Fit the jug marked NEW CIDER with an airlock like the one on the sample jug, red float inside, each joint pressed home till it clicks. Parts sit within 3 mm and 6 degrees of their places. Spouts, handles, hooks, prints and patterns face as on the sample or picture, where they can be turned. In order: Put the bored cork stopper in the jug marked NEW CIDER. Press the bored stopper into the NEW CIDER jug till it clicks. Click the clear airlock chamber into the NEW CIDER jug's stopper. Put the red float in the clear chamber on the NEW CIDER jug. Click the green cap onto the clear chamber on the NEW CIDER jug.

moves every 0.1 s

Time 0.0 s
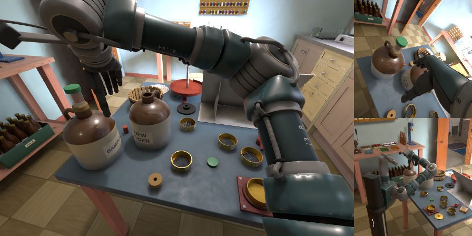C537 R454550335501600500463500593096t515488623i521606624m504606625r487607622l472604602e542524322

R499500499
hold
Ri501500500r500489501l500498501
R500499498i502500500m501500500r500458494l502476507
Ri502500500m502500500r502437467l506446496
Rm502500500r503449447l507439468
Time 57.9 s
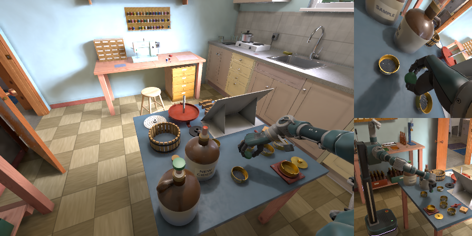C537 R587644368500600501403500524031t516522624i525567625m505570625r490540561l479539555e608560292

R469452498499494501500
R469452498500493500500t504541483r500501497l500501498
R468452498500493500500
R468452497500493500500
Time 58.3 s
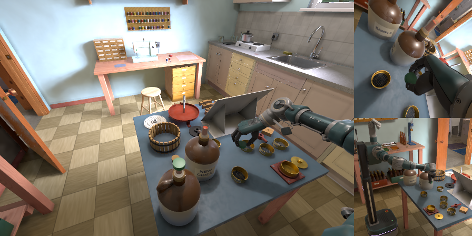C537 R575624368500600501401500515031t516522624i525567625m505570625r491540558l479540553e610557289

R468453497500493501500i496479492r499501499l500501498
R467453496500493501500
R466454496499493500500
R465455496499493500500r500502499e490487513
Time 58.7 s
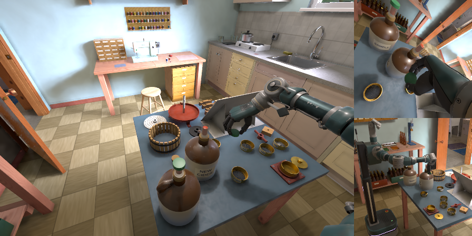C537 R562605367500600500400500505031t516522624i524567625m505570625r490541557l478541551e608554291

R462458495500493500500e489484514
R460461495500493500500
R457469495500494500500
R457478496500495501500
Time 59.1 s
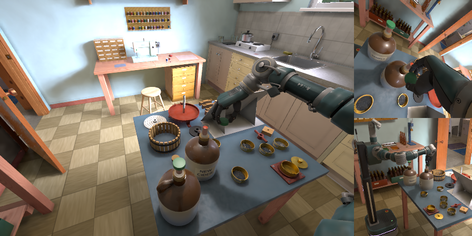C537 R546589366500600500400501496031t516522624i524567625m505570625r490543556l478541551e603548297

R462489497500497501500
R469496498500498500500
R478500498
R486501498
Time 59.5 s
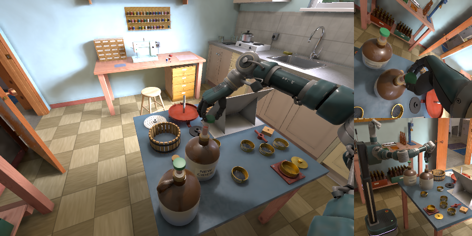C537 R533587366500600500400500492031t516522624i524567625m505570625r490543556l478541551e599545302

hold
R498500499
hold
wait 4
R500500499
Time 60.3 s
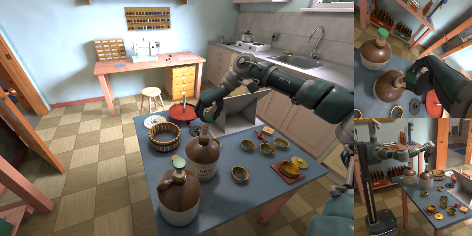C537 R531587366500600500400500492031t516522624i524567625m505570625r490543556l478541551e598545302

hold
hold
hold
R498506498
R497512497
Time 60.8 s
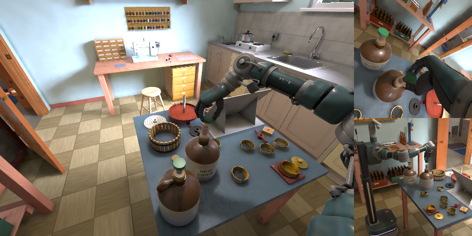C537 R531588366500600500400500492031t516522624i524567625m505570625r490543556l478541551e598545302

R498515497t503541483i497478492
R498513498
R498511498
R499510498
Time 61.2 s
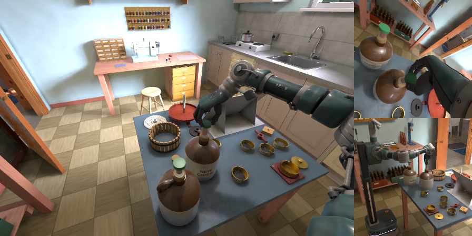C537 R531594365500600500400500492031t515522624i525567625m505570625r490543556l478541551e599547302

R499509499
R499509499
R500509499
R500512499
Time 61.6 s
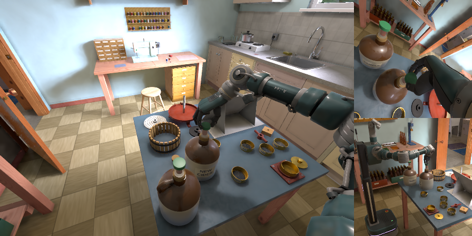C537 R531596366500600501400500492031t515522624i525567625m505570625r490543556l478541551e599548303

R500515499
R500517500t505542483i496480493m501479492
R501517500
hold
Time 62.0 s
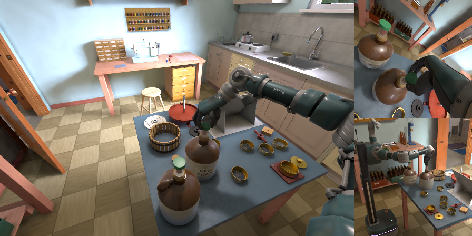C537 R530598367499600501400499493032t515521624i524567625m507569625r490543556l478541551e599549304

hold
R501517500
R501520500
hold
hold
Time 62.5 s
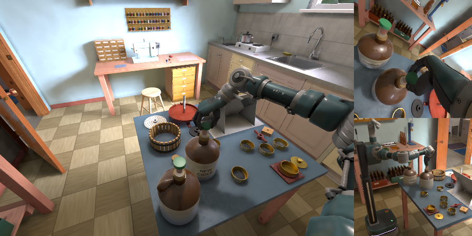C537 R530599367499600502400499493032t515521624i524567625m507569625r490543556l478541551e599549304

hold
R501507499
R501499499
R501498499
hold
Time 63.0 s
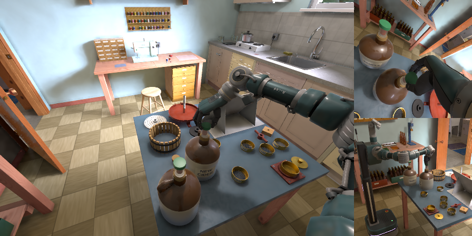C537 R531598366500600500400500492032t515521624i524567625m507569625r490543556l478541551e599548303

hold
hold
R500498499
R500497499
hold
R500497498
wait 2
